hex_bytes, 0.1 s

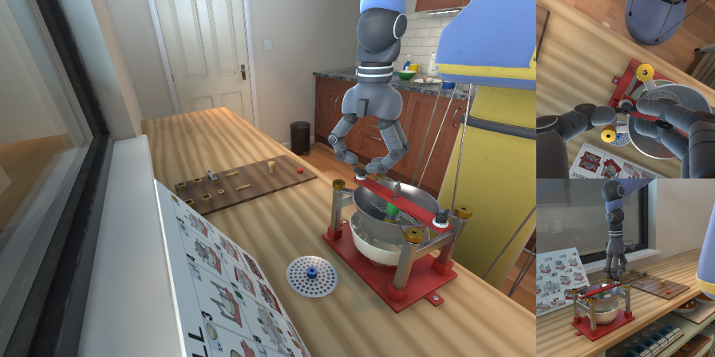R 193 265 504, 0 100 0, 77 0 -64, 26, tips 0 -25 158, 15 23 160, -15 23 160. Base. Camera 455, -3 49 87, 100 6 0

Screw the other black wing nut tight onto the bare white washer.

8008008008038035A7D52800800800800800800800800800800800800
